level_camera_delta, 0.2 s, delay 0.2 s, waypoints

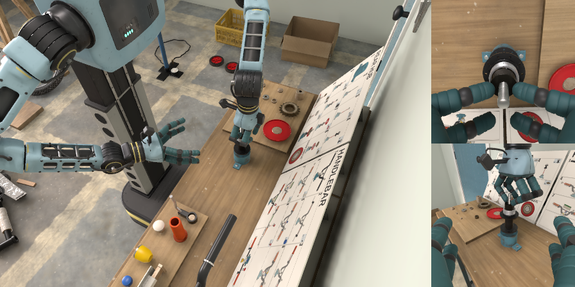R -131 731 570, 91 17 37, 37 1 -93, 112, tips 19 -66 131, 19 66 131, -19 66 131, -19 -66 131. L 48 772 606, 0 100 0, 52 0 86, 15, tips 19 16 108, 19 -16 108, -19 -15 108, -19 15 108. Base. Camera 905, -5 80 60, 100 7 0

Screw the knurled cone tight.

R500500500t500500500i500500500m500500500r500500500 L498500498500521500485t500494498i500508497m500506497r500494497 B500499500
